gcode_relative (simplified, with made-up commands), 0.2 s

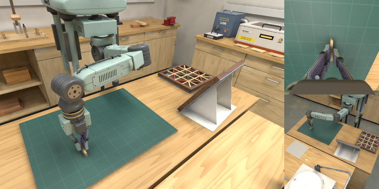R 688 -340 42, 0 0 -100, 5 -100 0, 7. Base. Camera 1146 -441 548, -65 53 -55, 61 79 4

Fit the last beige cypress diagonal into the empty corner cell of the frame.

G91 G1 X-0.6 Y1.5 Z14.4 A0.0 B0.0 C0.0 S0.4
